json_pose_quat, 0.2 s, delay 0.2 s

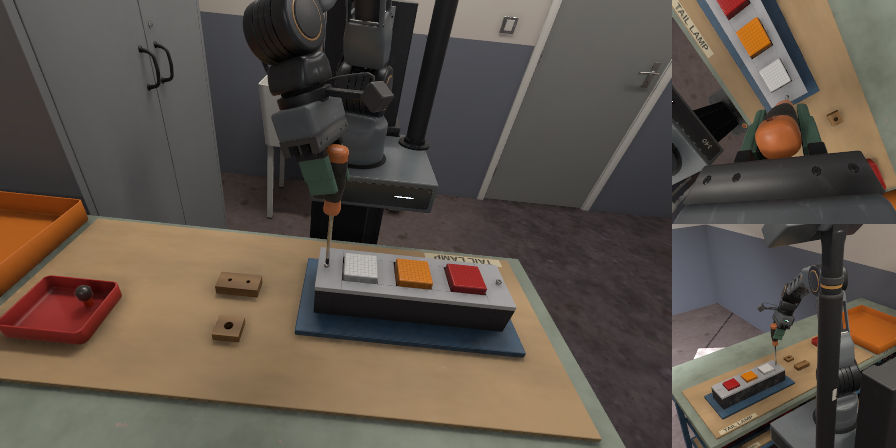R 467 -46 240, 14 35 -93, 94 -33 2, 33. Base. Camera 880 -28 461, -81 0 -58, -7 99 8
{"arm": {"position": [0.467, -0.046, 0.240], "rotation": [0.103, -0.801, -0.567, -0.162], "gripper": 0.033}, "base": [0.000, 0.000, 0.000]}

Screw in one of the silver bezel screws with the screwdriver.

{"arm": {"position": [0.462, -0.040, 0.238], "rotation": [0.027, -0.960, -0.201, -0.191], "gripper": 0.000}}
